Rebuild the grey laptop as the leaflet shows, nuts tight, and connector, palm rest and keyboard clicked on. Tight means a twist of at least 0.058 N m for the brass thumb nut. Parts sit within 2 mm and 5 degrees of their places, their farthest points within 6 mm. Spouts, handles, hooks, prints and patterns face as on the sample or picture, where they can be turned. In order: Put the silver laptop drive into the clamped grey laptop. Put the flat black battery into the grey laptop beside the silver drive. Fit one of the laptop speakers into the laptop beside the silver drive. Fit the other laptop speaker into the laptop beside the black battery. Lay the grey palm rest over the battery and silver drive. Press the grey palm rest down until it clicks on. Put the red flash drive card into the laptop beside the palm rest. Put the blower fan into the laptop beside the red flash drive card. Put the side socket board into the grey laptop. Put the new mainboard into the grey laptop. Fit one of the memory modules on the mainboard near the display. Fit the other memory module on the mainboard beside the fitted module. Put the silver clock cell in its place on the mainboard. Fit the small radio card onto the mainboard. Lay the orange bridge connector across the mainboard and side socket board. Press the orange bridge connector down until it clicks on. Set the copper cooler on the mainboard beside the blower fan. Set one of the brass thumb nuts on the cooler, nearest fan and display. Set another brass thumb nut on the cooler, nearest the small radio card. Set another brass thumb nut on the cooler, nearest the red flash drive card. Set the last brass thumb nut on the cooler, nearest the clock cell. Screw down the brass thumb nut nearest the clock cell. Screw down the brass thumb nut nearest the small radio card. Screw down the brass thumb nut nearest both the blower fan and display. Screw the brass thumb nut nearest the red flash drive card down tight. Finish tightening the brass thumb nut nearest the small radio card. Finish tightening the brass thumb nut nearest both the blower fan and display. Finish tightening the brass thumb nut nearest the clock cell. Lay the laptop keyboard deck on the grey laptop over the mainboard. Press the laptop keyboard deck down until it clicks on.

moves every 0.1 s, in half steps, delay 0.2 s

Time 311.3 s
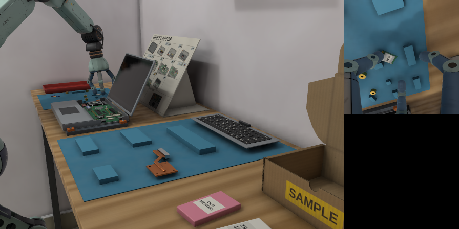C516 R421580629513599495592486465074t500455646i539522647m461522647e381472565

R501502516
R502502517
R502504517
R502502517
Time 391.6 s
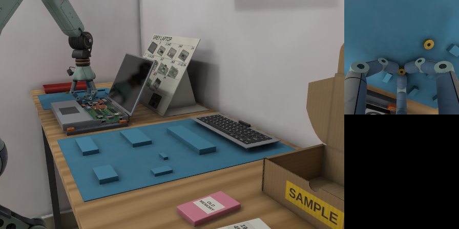C516 R407585605500600500591500542012t500487633i512507633m488507633e379459551

Rt500502497i495497495m505498495
Ri496497496m505498496
Rm504498498
Ri497498498
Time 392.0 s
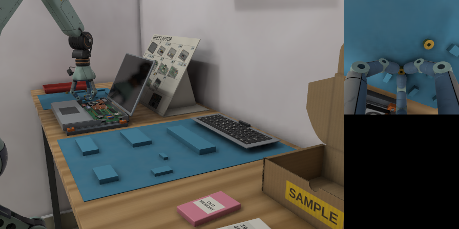C516 R407585605500600500591500542010t500487632i511506632m489506632e379460551

hold
hold
R500496500
R501492499
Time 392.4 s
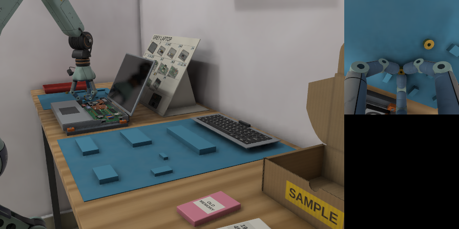C516 R407585605500600500591500542010t500487632i511506632m488506632e379460551

R506484489
R512474478
R523464463
R533456448
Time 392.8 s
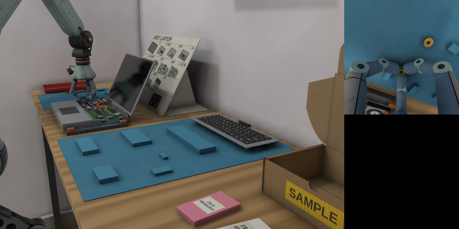C516 R408582604500600500591500542010t500487632i511506632m488506632e378457548

R543458434
R547468424
R552480420
R553492419499500501500
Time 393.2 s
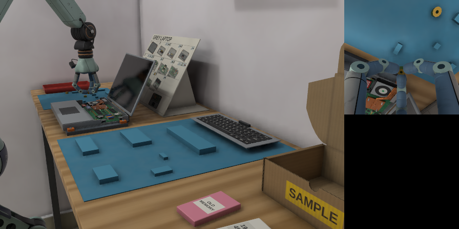C516 R416573591500600500591500542010t500487632i511506632m488506632e377451537

R553500419
R549508423500500500500
R541512435
R529514452
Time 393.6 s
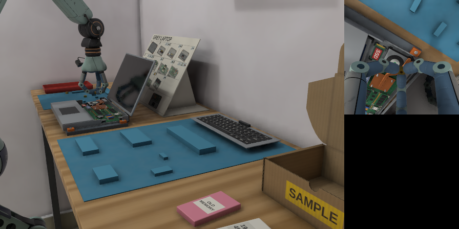C516 R427572573500600500591500542010t500487632i511506632m488506632e380450530

R518512472
R510508488
hold
hold
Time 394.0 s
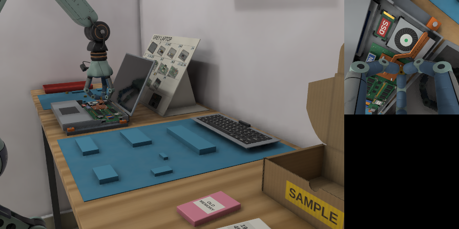C516 R433575564500600501591500542010t500487632i511506632m488506632e382451528

hold
R500502500
R500506500
R501510499
R501510499499500501500
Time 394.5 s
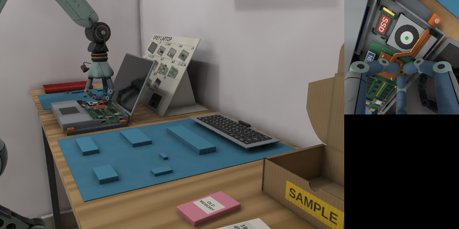C516 R433575564500600500591500542010t500487632i511506632m488506632e382451529

R500510500
R500510500
R500510500i498498499m504498497
R500508500
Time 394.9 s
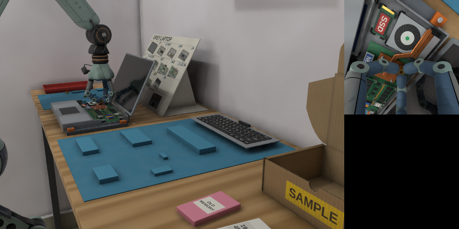C516 R433578564499600500591501542010t500487632i511506632m488506632e384452530

R500506500
R500506500
R500500500
Rt500501500
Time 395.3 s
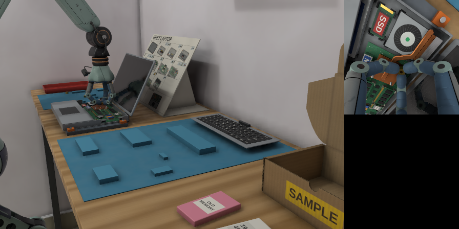C516 R433579564499600500591501542010t500487632i511505632m489506632e385453530

hold
Rm503499498
Rt500502499
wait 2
Rt500501499i499499499m502499499
Rt500499500i501500500m499500500
Rt500497500i502501500m498501500
Rt500497500i503502500m498502500
Ri502501500
Rm499501500
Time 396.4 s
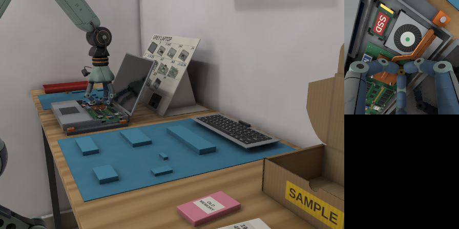C516 R433579564499600500591501542014t500485632i513506633m487507632e385452530

R500496500
R500490500
R500484500i501501500
R500480500
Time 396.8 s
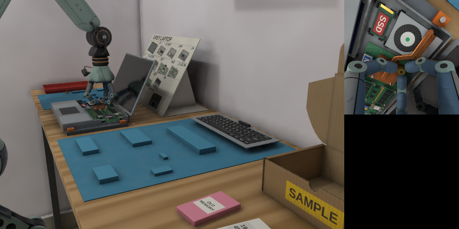C516 R433578564499600500591501542017t500483632i514507633m486509632e384452530

R500484500i501501500
Rt500499501i500501500
hold
hold
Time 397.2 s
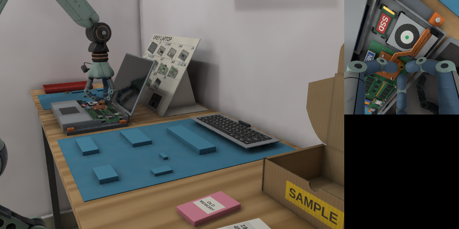C516 R433575564499600500591501542017t500483632i515508633m486509632e382451528

R494500511
R488498522t500497500i503502500m497501500
R477496540
R471494557t500498500i502501500
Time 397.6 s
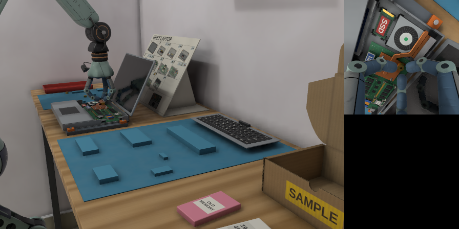C516 R432575566499600500591501542019t500482633i515509633m485509632e382451529

R461494573
R455494584
R452494587501500499500
R452496590501500499500
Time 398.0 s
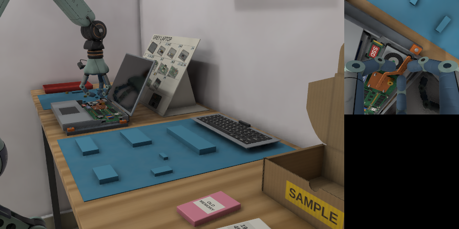C516 R424574581499600499591501542024t500480633i517510633m483510632e380452535

R452502590
R454506589
R454512586
R455514582
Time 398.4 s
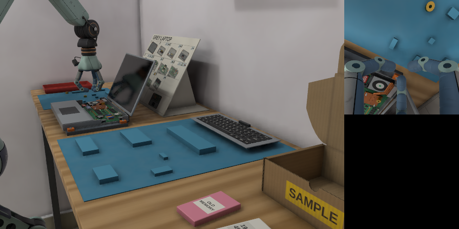C516 R413574601500600499591500542024t500480633i517510633m483510632e378455544

R462516571
R471516554
R483512535
R491508517
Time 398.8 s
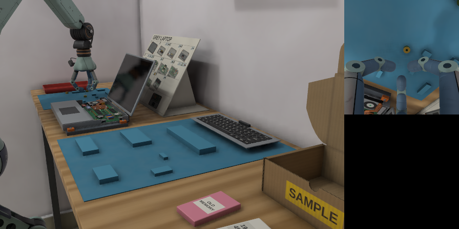C516 R405577617500600499591500542024t500480633i517510633m483510632e377461554

R495504507
hold
hold
hold
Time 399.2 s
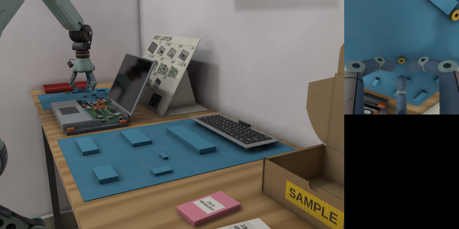C516 R403578619500600500591500542024t500480633i517510633m483510632e377462556

R499506501
R497512503
R497518503
R497520503
R497520503
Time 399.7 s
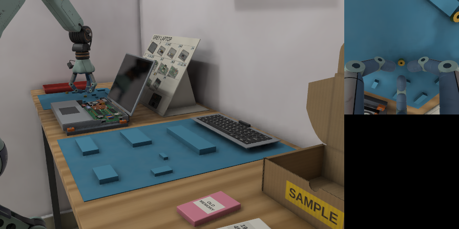C516 R403581620500600500591500542024t500480633i517510633m483510632e377463557

R496520501
R497514500
R500508500
hold
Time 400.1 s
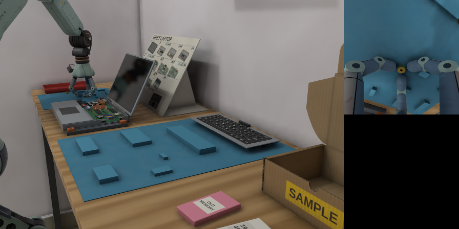C516 R402585620500600500591500542024t500480633i517510633m483510632e377465559

hold
Rt500506500i496498500m504498500
hold
Rt500505500i496498500m504498500
Rt500504500i496498500m504498500
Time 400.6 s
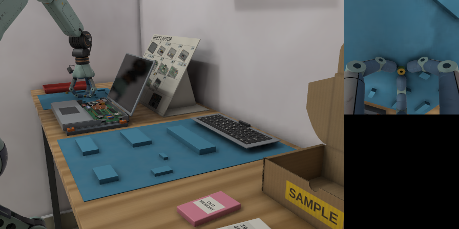C516 R402585620500600500591500542017t500484633i515508633m485508632e378465559

Rt500504500i496498500m504498500
Rt500504500i496498500m504498500
Rt500500498i498499498m502499498
Rt500502497i495497496m504497496
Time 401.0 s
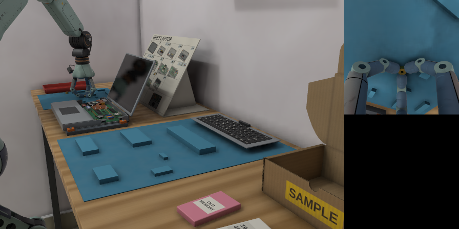C516 R402585620500600500591500542011t500488633i512507633m488507633e378465559

hold
hold
Ri497498498m503498498
hold
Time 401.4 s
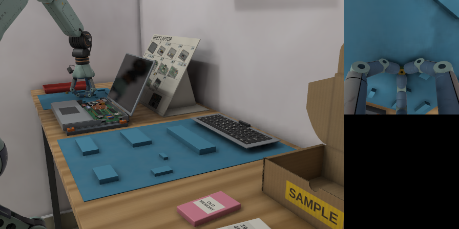C516 R402585620500600500591500542010t500487632i512506632m489506632e378465559

hold
R500498500
R501492499
R506484489
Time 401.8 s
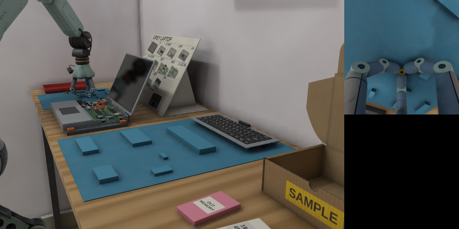C516 R402585620500600500591500542010t500487632i512506632m489506632e378465559

R514478474
R523470454
R532464438
R540464425
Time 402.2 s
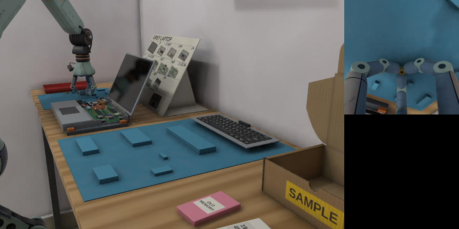C516 R405580614500600500591500542010t500487632i512506632m489506632e378461554

R545466418
R548470410
R549478409
R548490410
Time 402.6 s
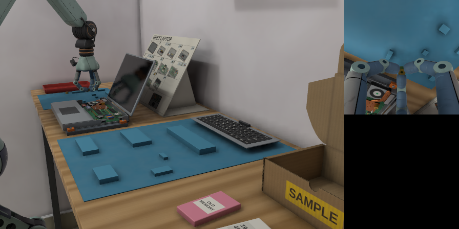C516 R415573596500600501591500542010t500487632i512506632m489506632e378453541

R549498409
R549502409
R549504409
R548506413
